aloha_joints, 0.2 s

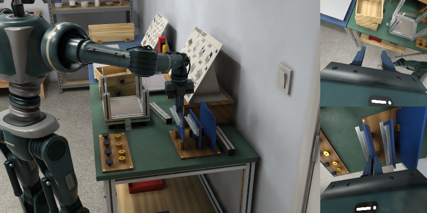R joints 68 90 -83 102 86 -75 -31, 362 -497 990, 1 0 -100, 69 -72 1, 5. L joints 80 108 -75 135 106 -53 -16, 354 323 1151, 50 -41 -77, -64 -77 0, 46. Torso joints 506. Base. Camera -870 -1246 1641, 75 52 -41, 56 -83 -2
[1.403, 1.879, -1.317, 2.354, 1.843, -0.919, -0.272, 0.42, 1.183, 1.562, -1.445, 1.772, 1.507, -1.303, -0.542, 0.04, 0.506, 0.000, 0.000, 0.000]

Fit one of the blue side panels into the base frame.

[1.403, 1.880, -1.319, 2.353, 1.844, -0.918, -0.275, 0.42, 1.247, 1.566, -1.359, 1.881, 1.529, -1.452, -0.248, 0.00, 0.506, 0.000, 0.000, 0.000]
